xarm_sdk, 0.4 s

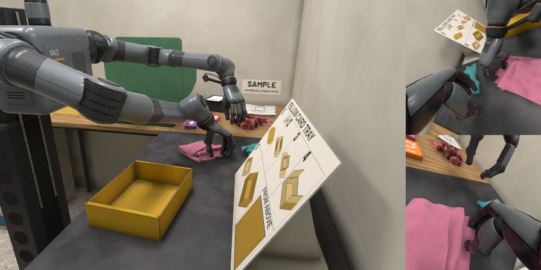R 591 129 16, -1 -1 -100, 83 55 -2, 35, tips 16 21 123, 26 73 124, 6 72 124, -15 72 121. L 628 263 111, 0 0 -100, -53 85 0, 34, tips 17 -21 124, 26 -72 125, 6 -72 124, -15 -73 121. Base. Camera 680 -813 444, -14 92 -35, 99 16 1
right.set_servo_cartesian([591.0, 128.6, 16.5, -179.0, 0.1, 123.4])
right.set_gripper_position(306)
right.move_thumb(16.4, 21.4, 123.0)
right.move_index(25.9, 72.7, 124.5)
right.move_middle(5.6, 72.2, 123.8)
right.move_ring(-14.8, 72.2, 121.1)
left.set_servo_cartesian([627.9, 262.5, 111.0, 179.9, -0.1, -148.0])
left.set_gripper_position(305)
left.move_thumb(16.7, -21.3, 123.7)
left.move_index(25.8, -72.3, 124.6)
left.move_middle(5.6, -72.3, 124.5)
left.move_ring(-14.9, -72.6, 121.2)
base.move(0.0, 0.0, 0.0)

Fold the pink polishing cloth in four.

right.set_servo_cartesian([589.4, 126.7, 13.2, -179.0, 0.1, 123.4])
right.set_gripper_position(172)
right.move_thumb(17.4, 31.5, 121.2)
right.move_index(25.9, 66.8, 123.5)
right.move_middle(5.6, 69.3, 123.8)
right.move_ring(-14.8, 67.2, 121.1)
left.set_servo_cartesian([628.5, 262.8, 110.6, 179.9, -0.2, -148.0])
left.set_gripper_position(310)
left.move_thumb(16.8, -20.6, 123.5)
left.move_index(25.8, -72.4, 124.5)
left.move_middle(5.6, -72.6, 124.5)
left.move_ring(-14.4, -72.4, 120.5)
